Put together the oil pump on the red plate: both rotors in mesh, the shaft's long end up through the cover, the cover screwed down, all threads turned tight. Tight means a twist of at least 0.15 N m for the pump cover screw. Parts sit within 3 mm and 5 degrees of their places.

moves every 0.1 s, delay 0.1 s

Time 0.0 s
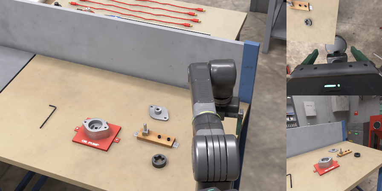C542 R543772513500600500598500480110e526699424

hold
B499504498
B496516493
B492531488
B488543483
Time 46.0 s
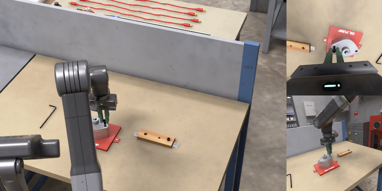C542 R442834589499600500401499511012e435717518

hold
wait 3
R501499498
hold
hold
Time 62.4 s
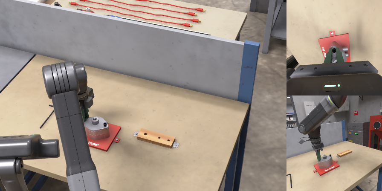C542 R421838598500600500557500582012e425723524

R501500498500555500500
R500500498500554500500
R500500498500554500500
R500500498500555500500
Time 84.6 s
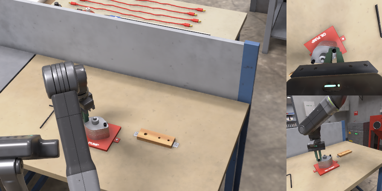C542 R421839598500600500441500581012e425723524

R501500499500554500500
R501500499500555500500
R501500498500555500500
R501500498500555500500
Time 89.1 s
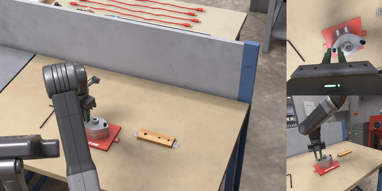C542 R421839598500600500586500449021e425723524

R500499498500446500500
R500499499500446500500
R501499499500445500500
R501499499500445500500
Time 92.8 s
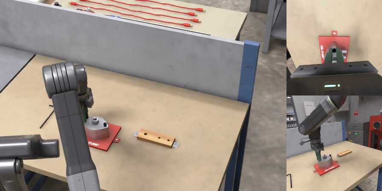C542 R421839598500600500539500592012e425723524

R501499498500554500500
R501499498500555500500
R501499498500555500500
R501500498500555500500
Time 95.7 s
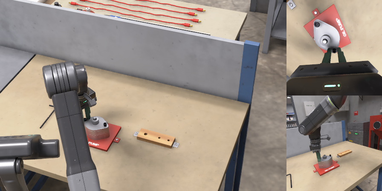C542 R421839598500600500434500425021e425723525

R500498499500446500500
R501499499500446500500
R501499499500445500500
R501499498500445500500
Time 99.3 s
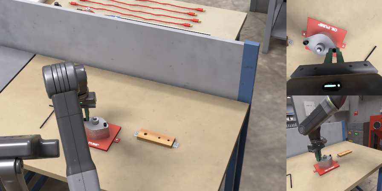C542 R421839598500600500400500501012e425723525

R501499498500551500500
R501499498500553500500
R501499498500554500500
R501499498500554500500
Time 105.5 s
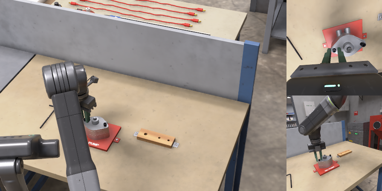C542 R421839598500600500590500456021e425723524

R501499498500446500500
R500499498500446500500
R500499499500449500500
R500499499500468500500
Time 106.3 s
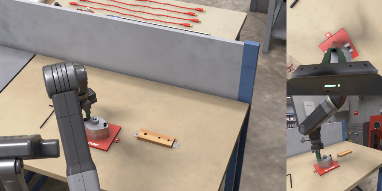C542 R421839598500600500580500560021e425723525

hold
hold
hold
hold
R501499499500523500500
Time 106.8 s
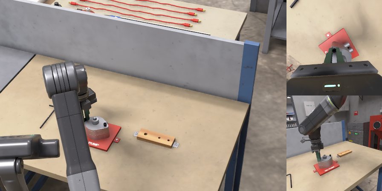C542 R421839598500600500580500561012e425723525

R501499499500546500500
R500499499500554500500
R500499499500551500500
R501499499500539500500
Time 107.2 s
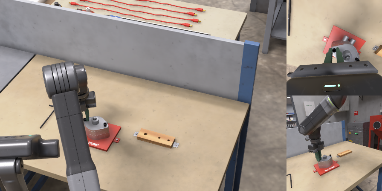C542 R421839598500600500600500501012e425723525

R500499499500488500500
hold
hold
hold
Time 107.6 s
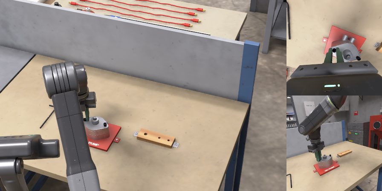C542 R421839598500600500600500503012e425724525

hold
R501499499501520500500
R501499499501541500500
R501499498500548500500
R501499498500548501500
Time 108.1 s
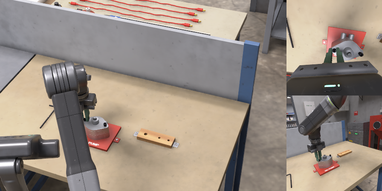C542 R421839598500600500596500474013e425723525

R501499499500549501500
R501499498500546500500
R501499498500528499500
R500499498500510500500
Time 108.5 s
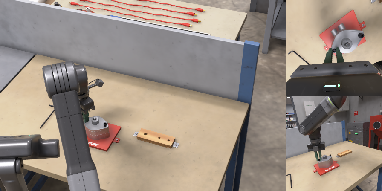C542 R421839598500600500556500417012e425723525

hold
hold
R501499499500500500510
R501499499500500500509
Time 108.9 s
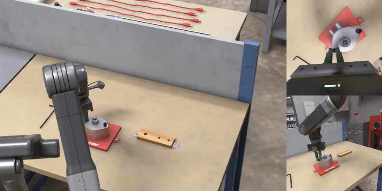C542 R421839598500600500548500412012e425723525

hold
hold
R500496499501496500500
R500491499501488500500
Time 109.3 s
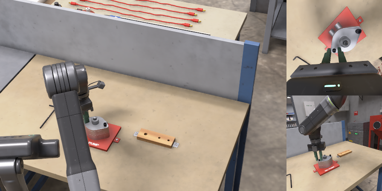C542 R421839598500600500549500413021e425723525

R500487498500477500500
R501487498500464500500
R503488498500454500500
R504490497500450500500
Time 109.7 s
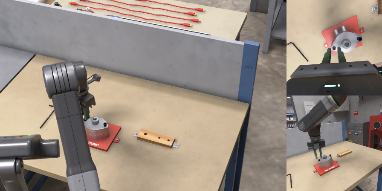C542 R421834598500600501581501441021e425722522

R505491497500449500500
R507492496500448500500
R509493495500448500500
R510494494501448499500
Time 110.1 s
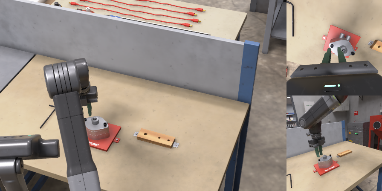C542 R424831597499600500599501514021e427720521

R512495493501448499500
R514496493500448500500
R515497493500448500500
R516498492500448500500
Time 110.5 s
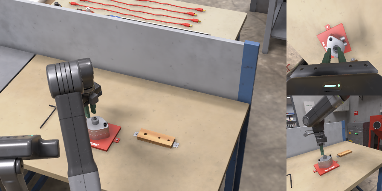C542 R429829595499600500560500580021e429718518

R516499491500449499500
R515500492500449499500
R514501493500448500500
R513502493500448500500
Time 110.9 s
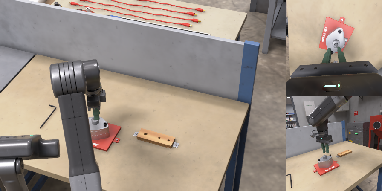C542 R436829592500600500486500599021e432717517

R511503494501448500500
R509504494501448500500
R508505495500450500500
R507506496500452500500
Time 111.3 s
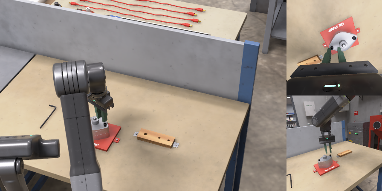C542 R440831590500600500420500560021e434716516

R505507497500461500500
R504508497500474500500
R502510498500486500500
R501512498
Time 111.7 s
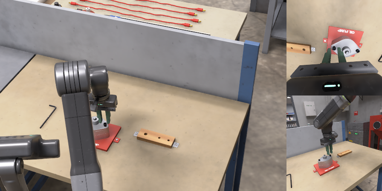C542 R442835589500600500401500514021e435717518

R500510498
R500505499501500500500
R500502499
hold
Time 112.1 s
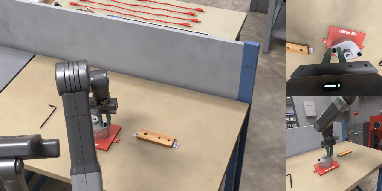C542 R442839589500600500401500511021e435718520

hold
R501499499
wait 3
R500498499499501500479
hold
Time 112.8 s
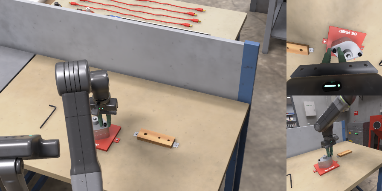C542 R443839589500600500401500512021e435718520

hold
hold
hold
hold
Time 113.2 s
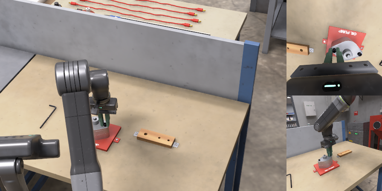C542 R442839589500600499401500512012e435719520

R500500498501512499500
R500500498501534499500
R500500498500549500500
R500500498500554500500
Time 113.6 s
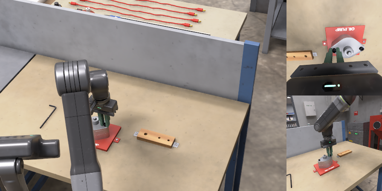C542 R442839589500600500410500544012e435718520

R500500498500555500500
R500500499500555500500
R500500499500555500500
R500500499500554500500
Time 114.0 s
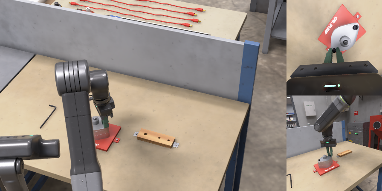C542 R443839589501600500472500596012e435719520

R500500499500554500500
R500500499501555500500
R500500499501555500500
R500500500500555500500
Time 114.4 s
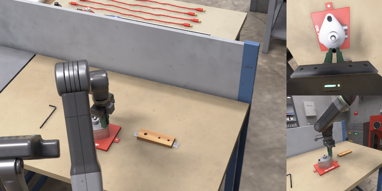C542 R443839589500600500552500585012e435718520

R500500500500554500500
R500500500501554500500
R500500500501555500500
R500500500501555500500
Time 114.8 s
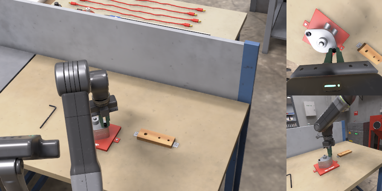C542 R442839589500600500598500520012e435719520

R501500500501555500500
R501500500500555500500
R501500500500554500500
R501500500501554500500
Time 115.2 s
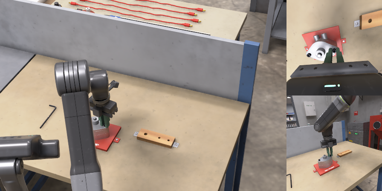C542 R442839589500600499581500441012e435719520

R501500500501555500500
R501500500500555500500
R501500500500555500500
R501500499500555499500
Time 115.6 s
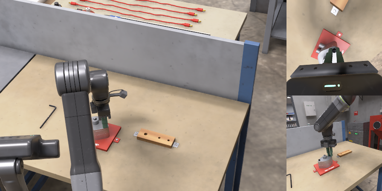C542 R442839589500600499511499401012e435719520

R502500499500554499500
R502500499501554500500
R501500499501555500500
R501500499500555499500
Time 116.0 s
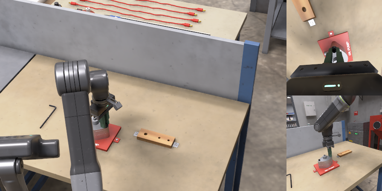C542 R442839589500600500435500424012e435719520

R501500499500542499500
R501499498500520500500
hold
hold
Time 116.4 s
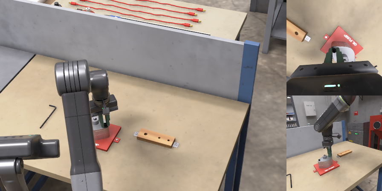C542 R442839589500600500407500464012e435719520

R501499498500500500510
R501499498500500500509
hold
hold
R500500499500496500500
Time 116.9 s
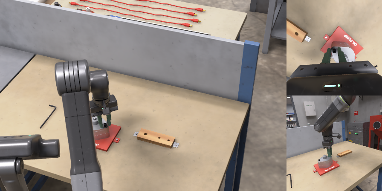C542 R442839589500600500407500464022e435719520

R500499499500477500500
R500499499500456500500
R500499499500447500500
R500499499500446500500
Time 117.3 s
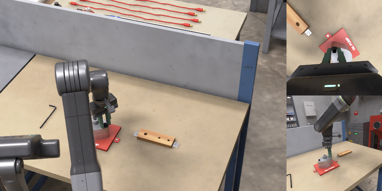C542 R442839589500600500424500435021e435719520

R501498499500446500500
R501498499500445501500
R500499498500445501500
R500499498500445500500
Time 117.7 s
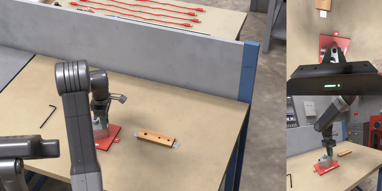C542 R442839589500600500496500400021e435719520

R500499499500445500500
R500499499500446500500
R501499499500446500500
R501499499500445500500
